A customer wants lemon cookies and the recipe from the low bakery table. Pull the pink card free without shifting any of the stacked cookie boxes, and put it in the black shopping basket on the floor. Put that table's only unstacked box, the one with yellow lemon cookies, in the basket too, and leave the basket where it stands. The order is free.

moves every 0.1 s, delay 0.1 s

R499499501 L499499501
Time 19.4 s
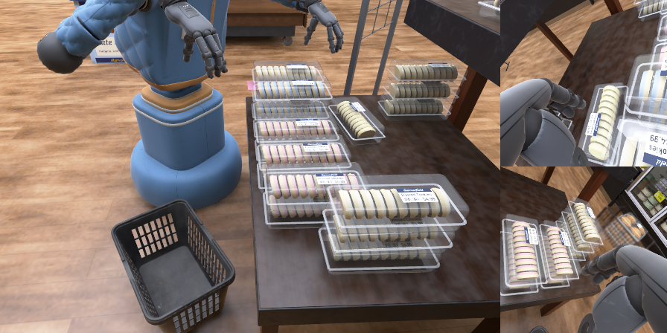C539 R474575440500600500577500436096t517487622i529606624m506607625r482607621e391568437 L565597542500600500423500563096t517513622i529394623m506393625r482393621e560578629

Lt500501499i500498499
Lt500508497i501491496m500495498r500498499
Lt500516492i502484491m500490494r499492495
Lt500520488i502479485m500481487r498483489
Lt500517488i502483487m500481486r498481487
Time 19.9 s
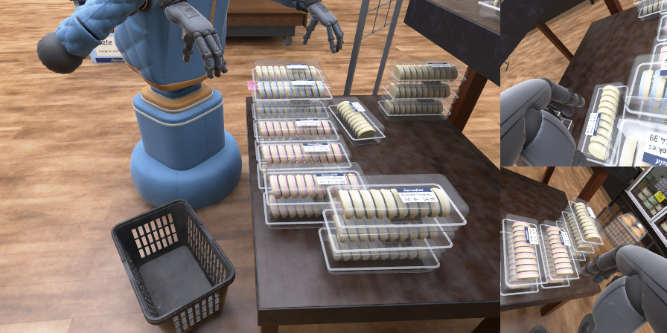C539 R474575440500600500577500436096t517487622i529606624m506607625r482607621e391568437 L565597542500600500423500563096t517524617i530385619m506387621r482389618e560579629

Lt500510491r499487490
Li501495494m500493494r499493494
Lr499495496
hold
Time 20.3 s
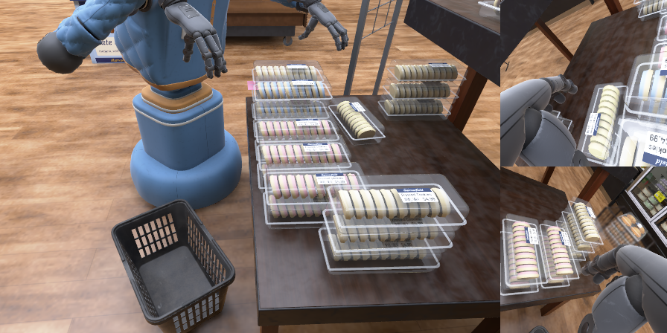C539 R474575440500600500577500436096t517487622i529606624m506607625r482607621e391568437 L565597542500600500423500563096t517536607i532371608m506370609r480373607e560579629

R498503505503502503500t500506502i499494501m500494500r501494500e504498499 L501499499500498500500r500498498
R496511513509505508500t500511502i499489501m500488500r501488500e507493497 L504500498501494501500
R493518520515508513500t500511501i499489501m500488500r501488500e511489496 L507502496501490502500
R492523524519510516500t500512500i499488500m500488500r501489500e512488495 L509504495501487502500
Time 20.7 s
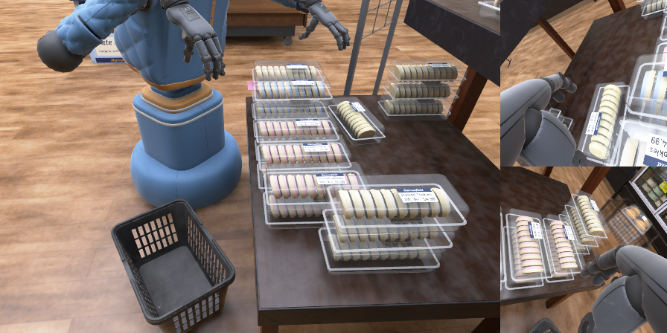C539 R473578443494600506575508434092t517492623i528600625m506601625r483601621e392566436 L566597541499600501420499560096t517537606i532370606m506369608r480369604e560579627

R491524526520510518500t500510500i499488500m500488500r501488500e513488496 L510504495502486501500
R491523527519511519500t500511500i499489500m500488500r501488500e514490496 L510505496502485501500
R491520528519511519500t500513500i499489500m500488500r501488500e516490497 L510505496501485501500e501500484
R492519528519511520500t500511500i499488500m500488500r501488500e516491497 L510506497501485501500e503496487
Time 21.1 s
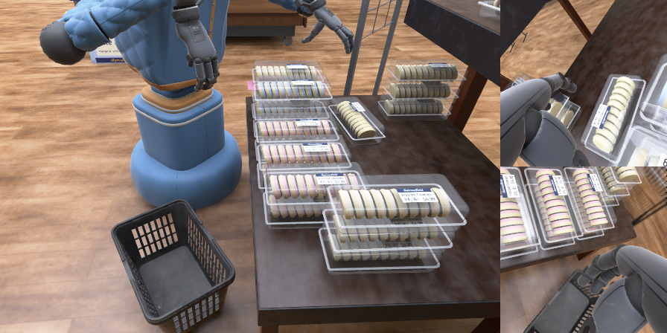C539 R468589457470586540553550432059t517508624i527584625m506584625r484584621e398560434 L570600539496600503408495540096t517537606i532370606m506369608r479369604e561581619

R493516528518511520500t500510500i499488500m500488500r501488500e518491497 L510505497501485501500e504492488
R493515529517511521500t500509500i499488500m500488500r501488500e518491498 L510505498501485501500e504491489
R494513529517511521500t500509500i499489500m500488500r501489500e519493499 L510505499501485500500e504491490
R494510528517511521500t500510500i499494500m500495500r500494500e520499499 L509505500501485499500e504491490
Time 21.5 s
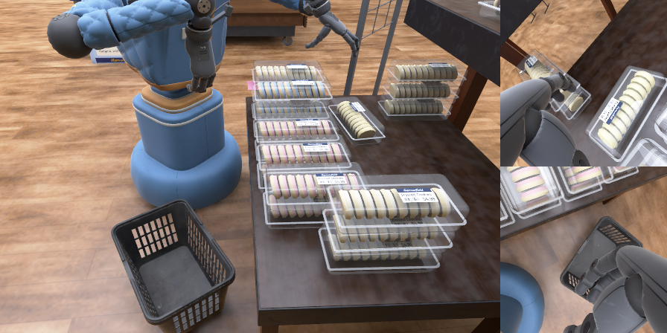C539 R465595468456563564526577441036t517519624i526571625m506571625r485571621e403556434 L575603537493600503402493520096t517537606i532370606m506369608r479369604e562578615

R495508528517511522500t500506500m500498500r500496500e520502500 L509505500501485499500e503491491
R496506527516510522500t500507498i499494498m500497499e520507501 L508504500500487499500e503491492
R497504526515510522500t500501500i500498500m500497500e519513502 L506502501500489499500e502492494
R498504526516510523500t500503499i500498499m500499499e518517503 L504501502500491498500e502494495
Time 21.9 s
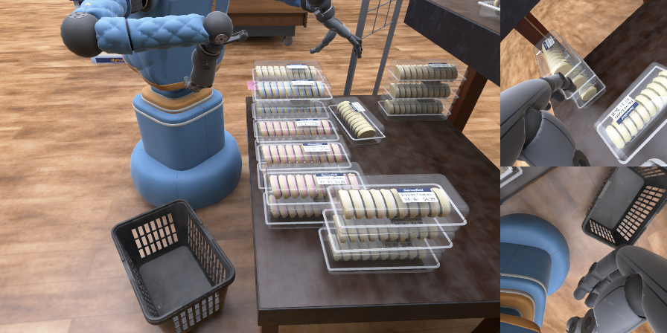C539 R462598482453525585485592464017t517529623i525562624m506564624r486564621e412558434 L579606537494600503400494497096t517537606i532370606m506369608r479369604e564573612

R499502525516510523500t501511498i500495499m500498499 L503498502499493498500e501494496
R500501524515509523500t500501500i500501500m500500501 L502497503499494498500
R501500523515509523500t500502499i500499500m500499500 L501497503500496499500e501496498
R502499522516509523500t499495501i500504501m500500501
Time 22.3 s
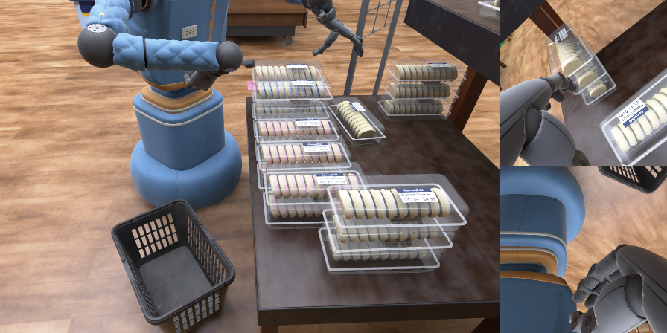C539 R463598493464489593449585490011t517534622i525560624m506563625r486564621e418566436 L581606538496600502401497486096t517537606i532370606m506369608r479369604e564570611

R504498520516509523500
R504499520516508523500
R505499519516508523500t500499501
R506499518516508523500e504520507
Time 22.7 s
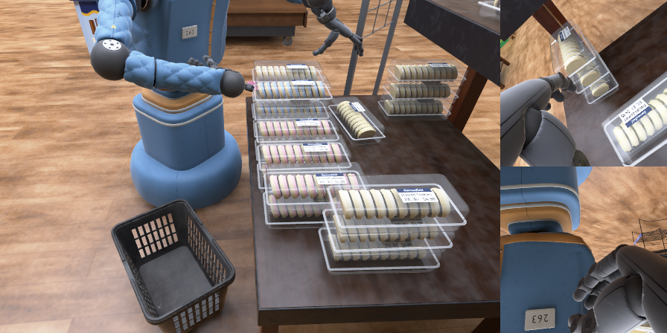C539 R465597501482461590425565513015t517531623i525563624m506563625r486564621e420573438 L581606538496600502401497485096t517537606i532370606m506369608r479369604e564570611

R506499518516508523500e503519507
R507499517516507523500
R508499517516507523500
R508500517517507523500
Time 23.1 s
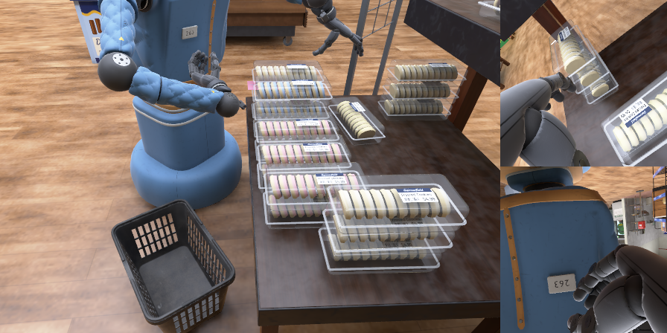C539 R470596509514437577410524536016t517530624i525563624m506563625r486564621e419584442 L581605538496600502401497486096t517537606i532370606m506369608r479369604e565570611

R508500517517506523500
R508501517517506523500
R508502517517506524500
R508503517517506524500
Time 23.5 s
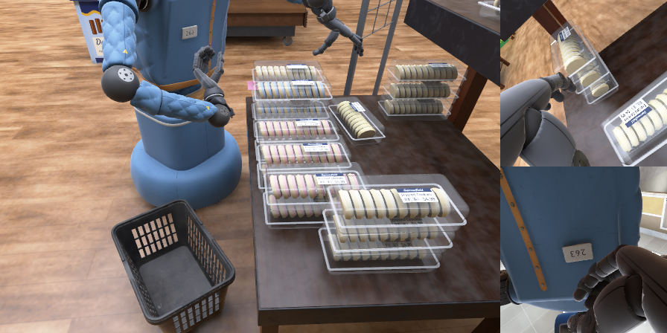C539 R475597515545431557413481546016t517530624i525563624m506563625r486564621e416594447 L581605538496600502401497486096t517537606i532370606m506369608r479369604e565570611

R509503516517506523500
R509503515517506523500
R509503515517505523500e490517513
R508504515517505523500e490515513
